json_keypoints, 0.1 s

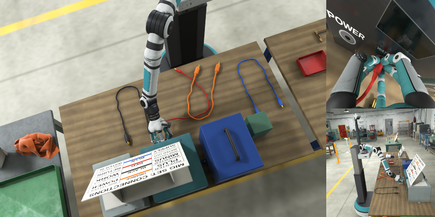R 699 -402 79, 82 -1 -57, -19 -95 -25, 17, tips 0 -16 143, 13 -4 141, 8 12 142, -10 16 144, -19 -8 144. Base. Camera 1017 -366 1490, -34 2 -94, 33 94 -10
{"arm": {"points": [600.2, -400.3, 147.3, 702.2, -384.1, 83.6, 695.3, -419.2, 74.3], "thumb": [0.0, -16.2, 142.6], "index": [12.6, -4.1, 140.9], "middle": [7.8, 11.9, 142.0], "ring": [-9.5, 16.5, 143.5], "little": [-19.3, -8.2, 143.8]}, "base": [0.0, 0.0, 0.000]}

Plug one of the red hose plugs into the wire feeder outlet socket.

{"arm": {"points": [599.7, -400.6, 146.9, 702.4, -384.6, 84.2, 695.7, -419.0, 75.0], "thumb": [0.0, -16.4, 142.6], "index": [16.6, -5.1, 142.9], "middle": [7.4, 11.6, 141.8], "ring": [-9.7, 15.6, 143.2], "little": [-18.8, -7.1, 143.2]}, "base": [-0.1, 0.0, 0.000]}
